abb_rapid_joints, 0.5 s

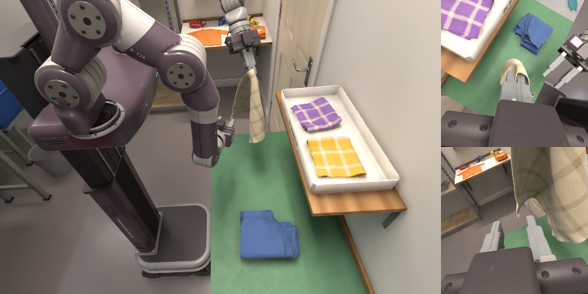R joints 0 41 78 66 -72 -74 1, 361 17 1083, 26 92 -29, 95 -30 -10, 36. L joints 6 24 23 109 -105 -39 37, 457 96 1228, 23 -59 -78, -94 -35 -1, 2. Torso joints 985. Base. Camera 371 -630 1653, -4 68 -73, 100 -2 -7
T_ROB_R: MoveAbsJ [-0.2,40.7,77.9,65.9,-72.5,-74.2,1.3], vmax, fine, tool0;
T_ROB_R: g_MoveTo 36.1;
T_ROB_L: MoveAbsJ [6.4,24.2,22.8,109.2,-104.8,-39.2,36.6], vmax, fine, tool0;
T_ROB_L: g_MoveTo 1.9;
Set_torso [985.1];
Set_base [0.0,0.0,0.0];

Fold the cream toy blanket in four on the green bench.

T_ROB_R: MoveAbsJ [0.2,41.0,77.7,65.6,-72.9,-74.2,1.4], vmax, fine, tool0;
T_ROB_L: MoveAbsJ [6.2,24.2,22.8,109.3,-104.7,-39.1,36.6], vmax, fine, tool0;
T_ROB_L: g_MoveTo 0.0;
Set_base [0.0,0.1,0.0];
